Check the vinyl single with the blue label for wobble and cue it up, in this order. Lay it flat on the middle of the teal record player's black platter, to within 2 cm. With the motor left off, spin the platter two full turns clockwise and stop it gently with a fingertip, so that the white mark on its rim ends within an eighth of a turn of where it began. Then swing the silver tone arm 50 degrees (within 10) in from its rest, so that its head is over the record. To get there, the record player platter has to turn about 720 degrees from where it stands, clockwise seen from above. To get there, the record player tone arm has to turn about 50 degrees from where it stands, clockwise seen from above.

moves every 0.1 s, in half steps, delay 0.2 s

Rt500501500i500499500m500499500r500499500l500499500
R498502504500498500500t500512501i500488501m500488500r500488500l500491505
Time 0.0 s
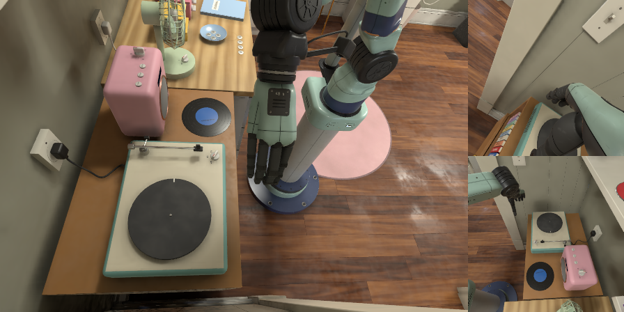C559 R528595310500600500504500400096t515488623i521606624m504606625r487607622l472604602e586524407

R495508513502494502500t500511501i500487501l500492504
R491518529507488505500t500514501i500487501m500488500r500489500
R487528546511478509500t500513500i500488500m500488500r500488500l501490504
R483538564515470510500t500513500i500489500m500488500r500488500l500487502
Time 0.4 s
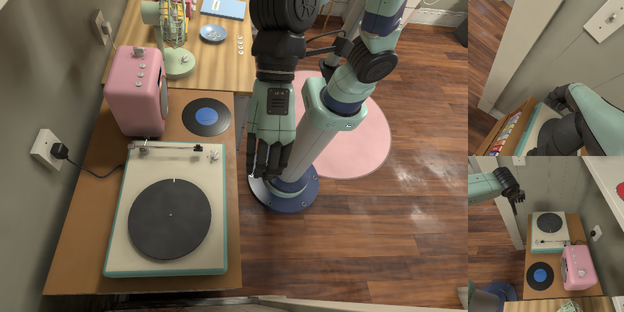C559 R527596312499600501506501400078t515500624i521592626m504594625r488595622l472594607e586524407

R478548581519464512500t500512500i500490500m500488500r500488500l500487501
R474554591522460514500t500511500i500489500m500488500r500488500l500490500
R474558595522456516500t500510500i500488500m500488500r500488500l500490499
R472558598524456516500t500509500i500488500m500488500r500488500l500490500
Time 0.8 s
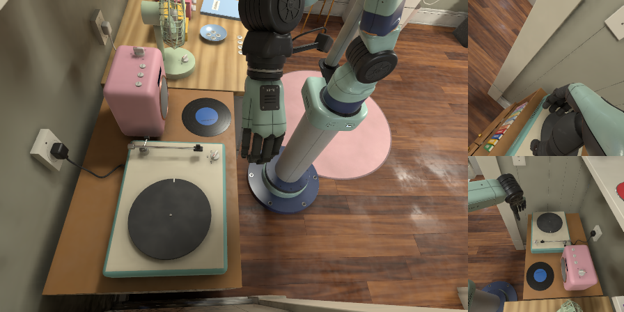C559 R524603323491599509523511403049t515515625i521579626m504579625r488580622l473579609e584525409

R474558597524456516500t500508500i500494500m500495500r500495500l500496500
R472558598524456516500t500503500i500496500m500495500r500496500l500497500
R474558599524456516500t500503500r500498500
R474560599524456516500t501508498i500494499m500496499
